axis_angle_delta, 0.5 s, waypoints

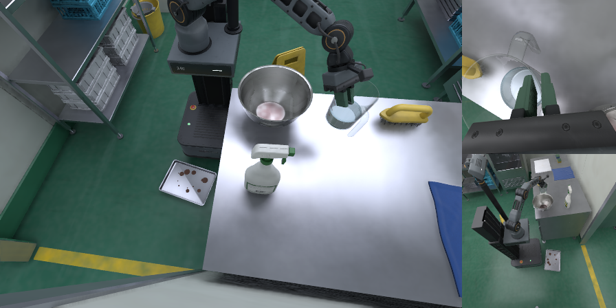R 454 581 1017, 47 38 -80, 57 -82 -5, 11. Camera 941 308 1551, -45 -9 -89, -13 99 -4

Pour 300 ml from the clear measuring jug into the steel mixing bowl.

position: 1.2 -2.7 11.2; rotation: 0.10 -0.47 -0.88 11.7; gripper: 0.0
